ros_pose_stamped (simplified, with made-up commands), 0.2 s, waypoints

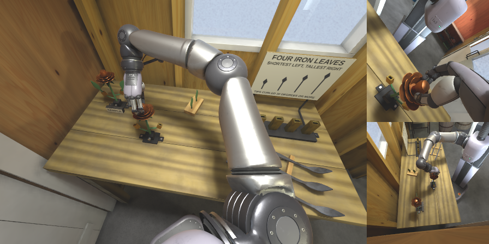R 493 -98 1063, 0 1 -100, -85 53 1, 30, tips 13 18 104, 20 60 105, 5 61 106, -8 34 55. Base. Head -31 53. Camera 116 -38 1443, 52 -31 -80, -51 -86 0
pose: {position: {x: 0.4932, y: -0.0978, z: 1.0631}, orientation: {x: -0.485, y: 0.875, z: 0.005, w: 0.001}}
gripper: {position: 0.0299}
thumb: {thumb_x: 0.0127, thumb_y: 0.0180, thumb_z: 0.1043}
index: {index_x: 0.0201, index_y: 0.0601, index_z: 0.1049}
middle: {middle_x: 0.0050, middle_y: 0.0608, middle_z: 0.1056}
ring: {ring_x: -0.0081, ring_y: 0.0340, ring_z: 0.0555}
base: {forward: 0.0000, left: 0.0000, turn_left: 0.000}
head: {pan: -0.534, tilt: 0.919}

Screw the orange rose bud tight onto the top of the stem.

pose: {position: {x: 0.4921, y: -0.0989, z: 1.0635}, orientation: {x: -0.501, y: 0.866, z: 0.004, w: -0.001}}
gripper: {position: 0.0271}
thumb: {thumb_x: 0.0126, thumb_y: 0.0206, thumb_z: 0.1043}
index: {index_x: 0.0201, index_y: 0.0581, index_z: 0.1049}
middle: {middle_x: 0.0049, middle_y: 0.0578, middle_z: 0.1046}
ring: {ring_x: -0.0081, ring_y: 0.0340, ring_z: 0.0556}
base: {forward: -0.0001, left: 0.0000, turn_left: 0.000}
